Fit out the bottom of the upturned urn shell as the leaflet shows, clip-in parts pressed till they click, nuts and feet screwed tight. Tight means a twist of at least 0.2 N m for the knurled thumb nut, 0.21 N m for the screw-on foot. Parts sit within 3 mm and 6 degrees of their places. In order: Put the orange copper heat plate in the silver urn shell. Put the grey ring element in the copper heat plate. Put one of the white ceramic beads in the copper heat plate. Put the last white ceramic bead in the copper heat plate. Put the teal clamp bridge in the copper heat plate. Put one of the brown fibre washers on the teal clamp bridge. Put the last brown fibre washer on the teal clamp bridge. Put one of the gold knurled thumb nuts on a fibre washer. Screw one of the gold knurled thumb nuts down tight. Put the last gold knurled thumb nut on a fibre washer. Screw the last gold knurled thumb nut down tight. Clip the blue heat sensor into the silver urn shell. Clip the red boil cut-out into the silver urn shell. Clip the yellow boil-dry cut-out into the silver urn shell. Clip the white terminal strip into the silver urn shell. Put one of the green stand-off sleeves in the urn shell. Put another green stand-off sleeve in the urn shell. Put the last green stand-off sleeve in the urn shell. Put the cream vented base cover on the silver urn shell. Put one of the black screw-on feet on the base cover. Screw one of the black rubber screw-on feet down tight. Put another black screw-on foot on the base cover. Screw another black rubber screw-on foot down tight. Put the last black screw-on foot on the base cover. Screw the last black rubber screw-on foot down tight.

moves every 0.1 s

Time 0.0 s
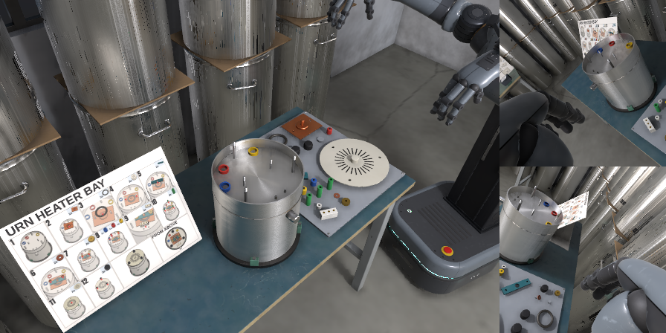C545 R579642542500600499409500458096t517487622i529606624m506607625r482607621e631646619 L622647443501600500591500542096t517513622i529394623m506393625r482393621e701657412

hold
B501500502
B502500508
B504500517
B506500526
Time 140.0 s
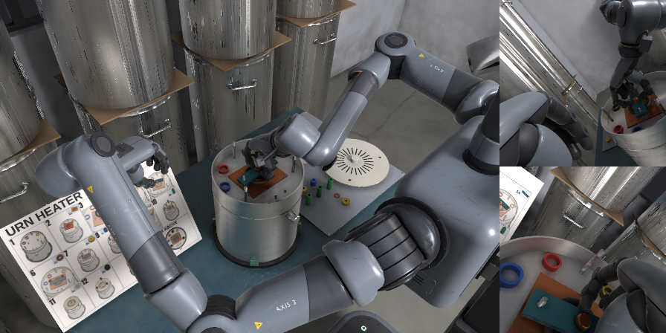C545 R507692435497600501448498585012t517526608i526565609m506545563r487542557e589633475 L452660400518594529450535420020t517471623i525435625m506435624r486434621e488667321

hold
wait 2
R500503500
R500505500
hold
hold
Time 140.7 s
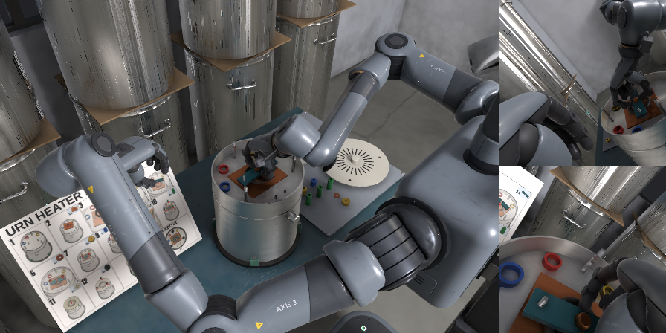C545 R507693435497600501448498585012t517527607i526565609m506545563r487542557e589633475 L452660400518594529450535420020t517471623i525435625m506435624r486434621e488666321

hold
hold
R501504500
hold
R501506500
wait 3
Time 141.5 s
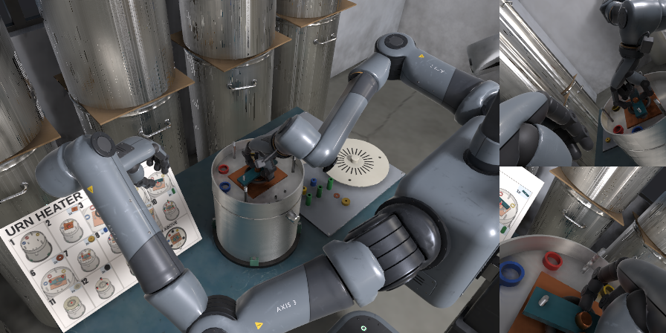C545 R508693435496600501448498585012t517527607i526565609m506545563r487542557e589634475 L452660400518594529450535420020t517471623i525435625m506435624r486434621e488667321

hold
R500500500500500500500
hold
Rt503507497r500501500
hold
hold
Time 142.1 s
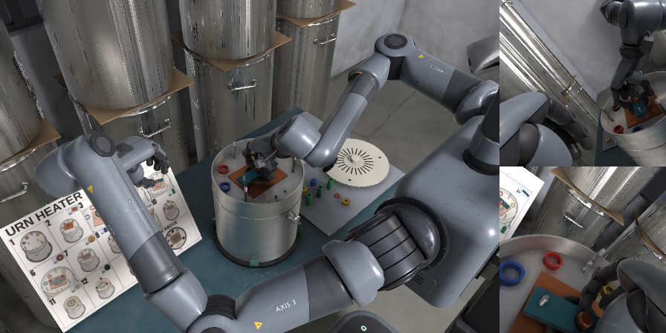C545 R508693434496600501448498585012t517527607i526565609m506545563r486543557e589634476 L452660400518594529450535420020t517471623i525435625m506435624r486434621e488667321

Rt501505498i499493497
Rt500501499i500498499
Rt500499500i500501500
Rt500498500i500501500
Rt500497500i500501500
Rt500497501i500502500
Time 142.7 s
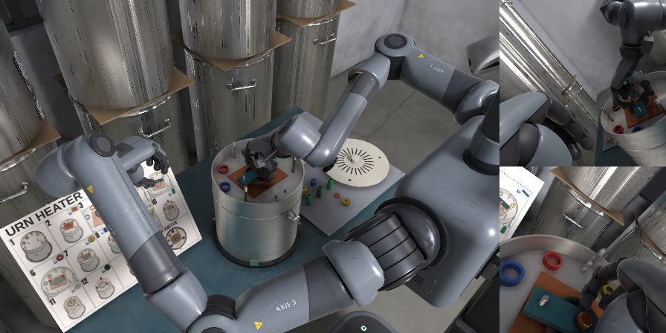C545 R507693435496600501448498585015t517525608i526567610m506545563r486543557e589634476 L452660400518594529450535420020t517471623i525435625m506435624r486434621e488666321

R500500500t500495501i500504500
Rt500498500i500504500m500500501r500499500
Rm500499505r500498504
Rm500498507r500497506
R500498500m500498508r500498507
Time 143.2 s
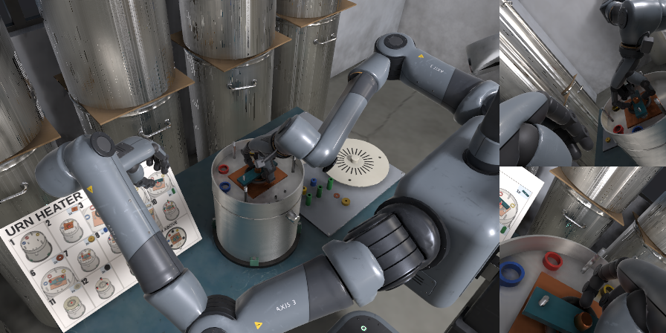C545 R507693435496600501448498585019t517521608i526571610m506544567r487541560e589634475 L452660400518594529450535420020t517471623i525435625m506435624r486434621e488667321

R501492500m500500506r500500506
R501482500t500503500i500497500m500501505r500500505
R501469500500501499500t501503499i500497498r500500502
R503461503500503499500t500503500i500498500r500500501
R513467514500505500500t501502499i500497499e514483507
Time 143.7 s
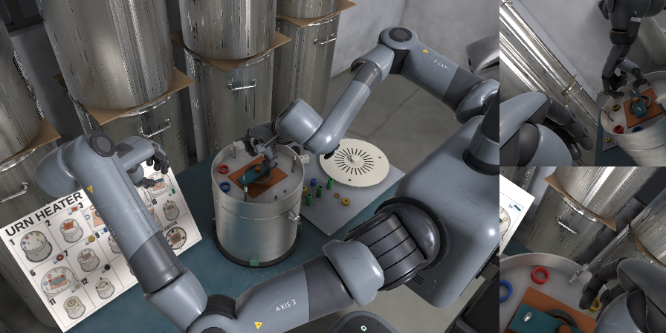C545 R508681435497600501450498587016t517524607i526568608m506544575r487540566e590629476 L452660400518594529450535420020t517471623i525435625m506435624r486434621e488667321

R524478526500507500500t500505499i499495499m500500497r500500498
R532488535500508499500t500499500i500499500m500500501r500501500
R536496539499508499500t499499501i500502501m500500501r500500501
R536499540499507500500i500503501
R536499539500507499500t500499500e544498515
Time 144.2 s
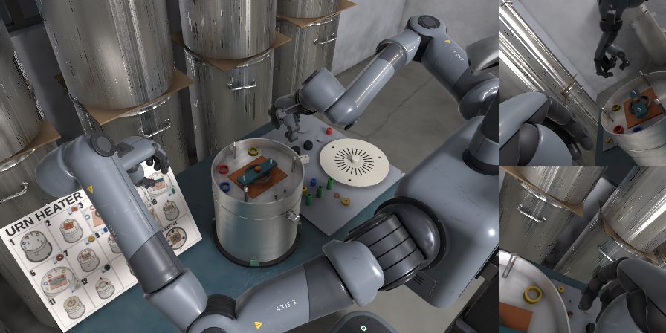C545 R525674454497600500462499593014t517525608i526567609m506544575r487540567e610627486 L452660400518594529450535420020t517471623i525435625m506435624r486434621e488667321

R536499539500508499500e545495511
R535500539500508499500
R536502539500508499500
R534507538500508499500
R530517536500509499500
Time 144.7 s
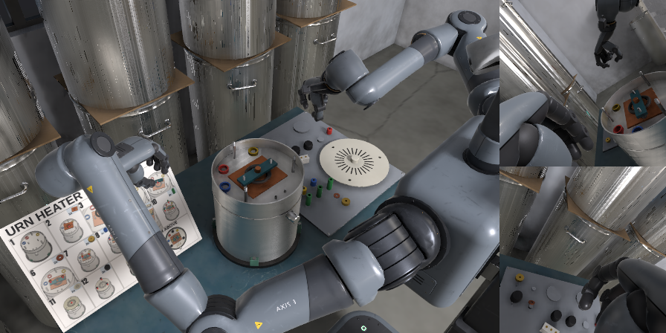C545 R545675475498600500476499597015t517525607i526568609m506544575r487540567e636626489 L452660400518594529450535420020t517471623i525435625m506435624r486434621e488666321

R525529531500510499500
R517540523500510499500e514513501
R509548515500509499500e501516502
R504552508501508500500
R502553502501508500500
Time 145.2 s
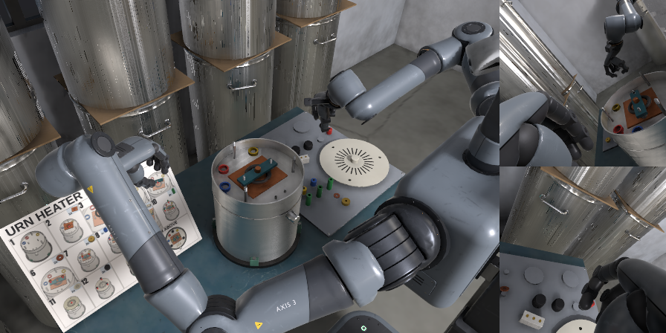C545 R553698486499600500493500600015t517525607i526568609m506544575r487540567e641635490 L452660400518594529450535420020t517471623i525435625m506435624r486434621e488667321

R504552496500508500500
R509550491500508500500e488526500
R515547485500509500500e492524499
R520543479500509500500e495524498
R524538474500508500500e498524497
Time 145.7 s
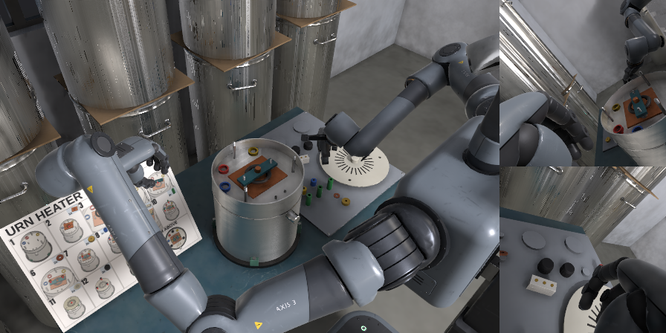C545 R559725480499600500510500599015t517525607i526568609m506544575r487540567e637649490 L452660400518594529450535420020t517471623i525435625m506435624r486434621e488667321

R527533470500507500500e500523496
R528529469500507499500e502523496
R527525471500507499500e501522495
R520518478500505500500e501516496
R513512487500503500500
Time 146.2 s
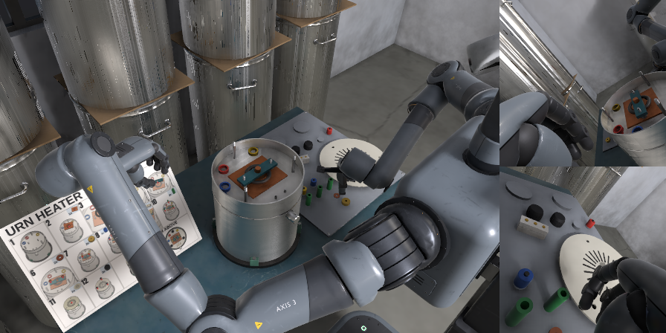C545 R573740465499600500523500597015t517525607i526568609m506544575r487540567e637661488 L452660400518594529450535420020t517471623i525435625m506435624r486434621e488667321

R506505494
R502501498
hold
hold
R496506503
R493512506
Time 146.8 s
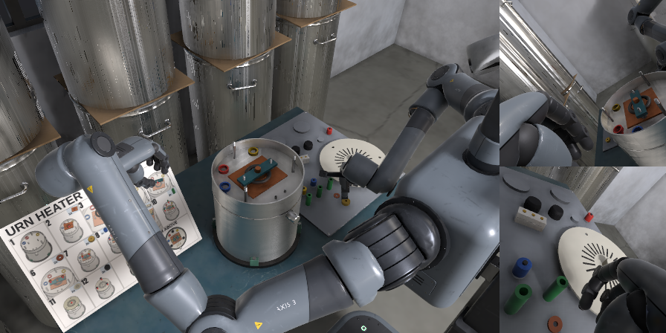C545 R573742463500600500524500597015t517525607i526568609m506544575r487540567e637662487 L452660400518594529450535420020t517471623i525435625m506435624r486434621e488667321

R493517506
R495520505
R498519503
R500514500
R500507500
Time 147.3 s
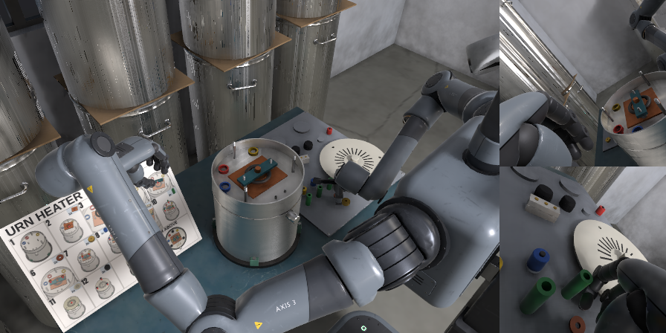C545 R571751465500600500524500597015t517525607i526568609m506544575r487540567e635667486 L452660400518594529450535420020t517471623i525435625m506435624r486434621e488667321

hold
hold
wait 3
R500501499
hold
R500501500t500504501i500495500
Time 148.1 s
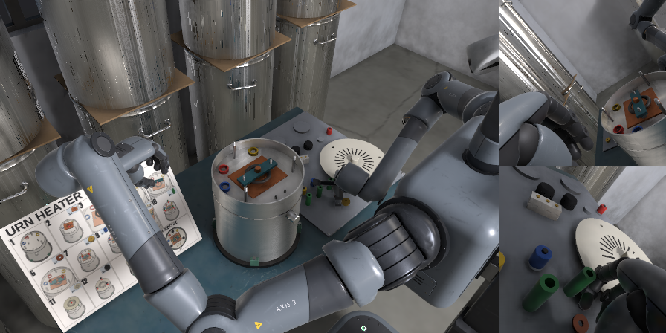C545 R571752465500600500524500597015t517525607i526568609m506544575r487540567e635667486 L452660400518594529450535420020t517471623i525435625m506435624r486434621e488667321

hold
Rt500504500i500495500
Rt500503500i500495500
Ri500495500
Rt500502500i500495500
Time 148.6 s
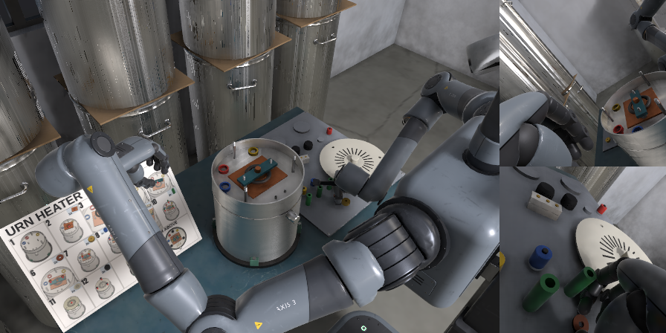C545 R571752465500600500524500597006t517530608i525560609m506544575r487540567e635667486 L452660400518594529450535420020t517471623i525435625m506435624r486434621e488667321

Rt500502500i500495500
R501501500t500500499i500498499r500500499
Rt501502498i500497497m500500497r500500497
hold
Rt501505498i500496498m500500497r500500497
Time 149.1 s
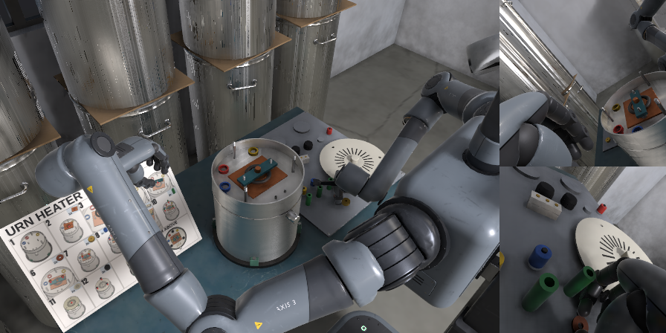C545 R571752465500600500524500597006t518530607i525559609m506544573r487540564e635667486 L452660400518594529450535420020t517471623i525435625m506435624r486434621e488667321

R500500500t500504499m500500497r500500497
Rm500500497r500500497
Rm500500497r500500497
hold
R500496500i500495498m500500497r500501498
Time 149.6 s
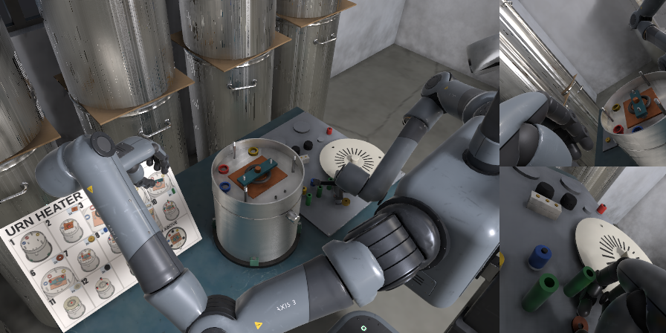C545 R571752465500600500524500597005t517530608i525558609m506544569r487540560e635667486 L452660400518594529450535420020t517471623i525435625m506435624r486434621e488667321

R500489500
R500483500
R500480500t500505498m500500498r500501498
R499479500
R498479501
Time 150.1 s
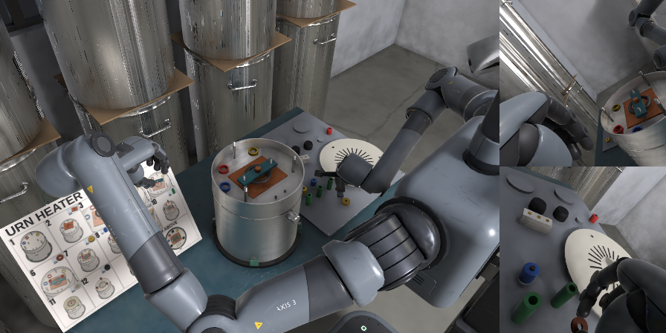C545 R571742466500600500524500597005t517529608i525558609m506544565r487542558e637664487 L452660400518594529450535420020t517471623i525435625m506435624r486434621e488667321

R497479502e499488503
R496480503
R493477505500498500500
R489474508500494499500
R481469514500491500500
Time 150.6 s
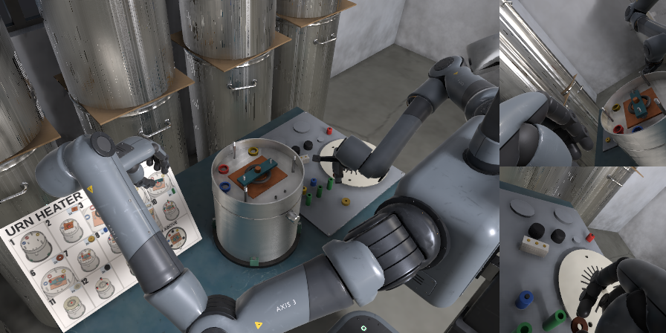C545 R567729469500600500518500598005t517529608i525558609m506544565r487542558e637657489 L452660400518594529450535420020t517471623i525435625m506435624r486434621e488666321

R475466519500489500500
R472462518500488500500e496474504
R472459514500487500500e494473503
R475456507500487500500e495474502
R479454498500487500500
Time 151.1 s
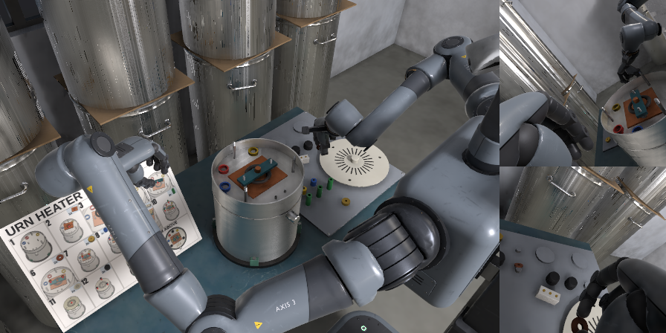C545 R552707476500600500494500600005t517530608i525558609m506544565r487542558e635643490 L452660400518594529450535420020t517471623i525435625m506435624r486434621e488667321

R482453490500487501500
R484453486499487501500
R482457481499487500500
R477462476500486500500
R471471471500486500500e472485497
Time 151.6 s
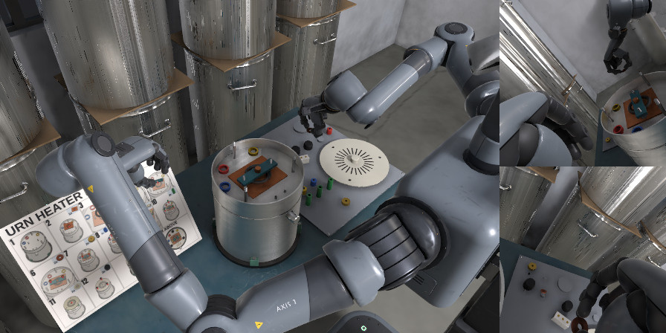C545 R541683466500600500468500595005t517530608i525558609m506544565r487542558e630634490 L452660400518594529450535420020t517471623i525435625m506435624r486434621e488667321

R466481468500486500500
R464491466500486500500
R463499466500487500500
R463505467500488500500
R465508469500488501500e465503487
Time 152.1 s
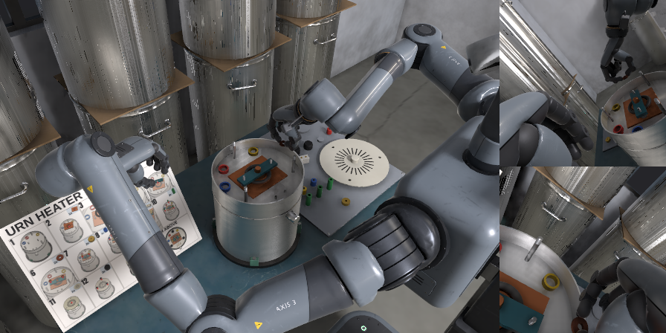C545 R521681447501600500446500584005t517530608i525558609m506544565r487542558e608632486 L452660400518594529450535420020t517471623i525435625m506435624r486434621e488667321

R474511476500491501500e475502489
R487514487
R496512496499499501500
R500506500
hold
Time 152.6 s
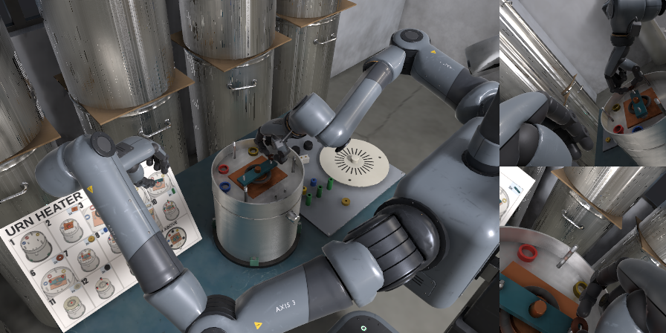C545 R516686442500600500440500580005t517530608i525558609m506544565r487542558e600634482 L452660400518594529450535420020t517471623i525435625m506435624r486434621e488667321

hold
hold
R499501500
R499504501
R499506501
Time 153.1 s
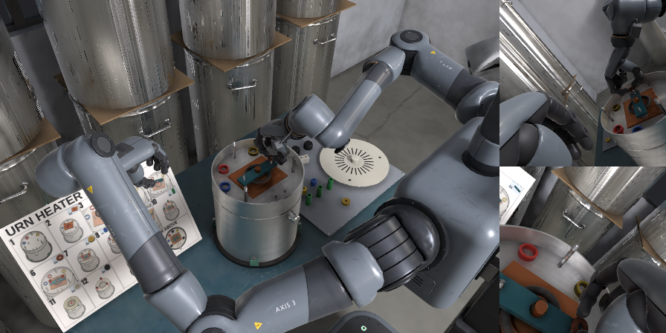C545 R515688442500600500441500580005t517530608i525558609m506544565r487542558e600635482 L452660400518594529450535420020t517471623i525435625m506435624r486434621e488667321

R500505500
R500505500
R500506500
R500506500
R500505500
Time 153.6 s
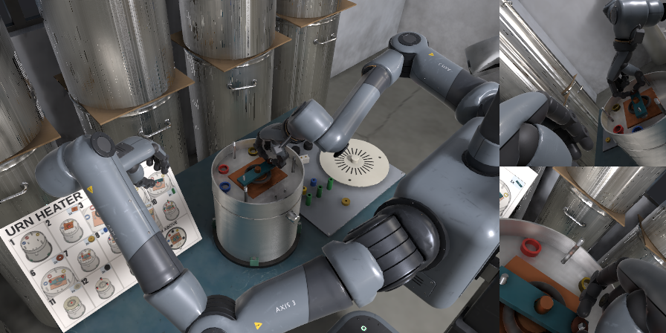C545 R515691442500600500441500580005t517530608i525558609m506544565r487542558e600636482 L452660400518594529450535420020t517471623i525435625m506435624r486434621e488667321

R500503500
hold
Rt502504499
hold
hold
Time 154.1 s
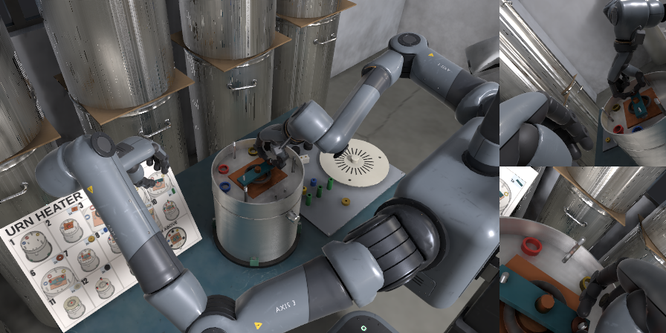C545 R515691442500600500441500580005t517529608i525558609m506544565r487542558e600637482 L452660400518594529450535420020t517471623i525435625m506435624r486434621e488667321

R500501500t500502499i500498499
Rt499500500i500501500
Rt499499500
Rt500498500i500502500
Rt500497500i500503500
Rt500496500i500504500
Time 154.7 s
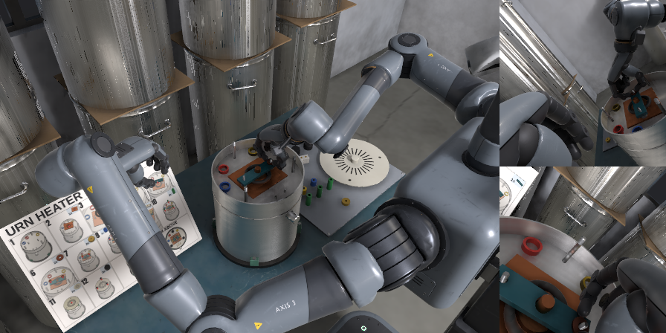C545 R515691442500600500441500580008t517528607i525560609m506544565r487542558e600637482 L452660400518594529450535420020t517471623i525435625m506435624r486434621e488667321

Rt500495500i500505500
hold
R500494500t500499500i500503500
R500484500i500504500m500500503r500499503
R499476507500502500500i500504500m500500506r500499505
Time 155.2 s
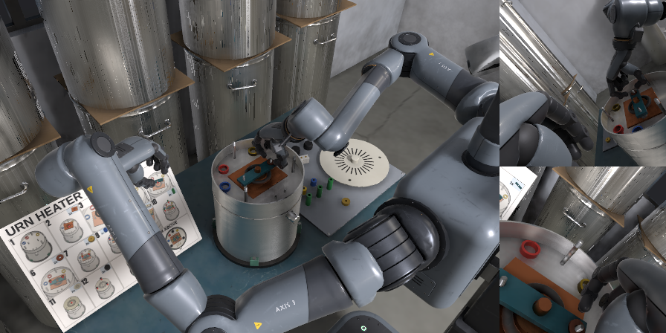C545 R515688442500600500441500580015t517524607i526565609m506544566r487542558e600636482 L452660400518594529450535420020t517471623i525435625m506435624r486434621e488667321

R498473518500506500500m500499507r500498506
R496479533500510500500i500501500m500500506r500499506e508488503
R494491545500512500500t501500500m500500504e508493503
R494501551500515500500e508501504
R495508551500516500500e504504502
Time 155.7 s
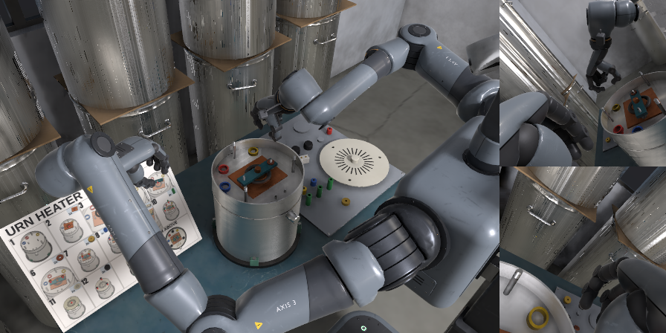C545 R513681461500600499457501590015t517524607i526568609m506544574r487540566e604632484 L452660400518594529450535420020t517471623i525435625m506435624r486434621e488667321

R496514550501516500500r500500501e505506503
R498521547501516500500e502511502
R500528544501516501500e501512501
R502534540500515501500
R503536538500515500500
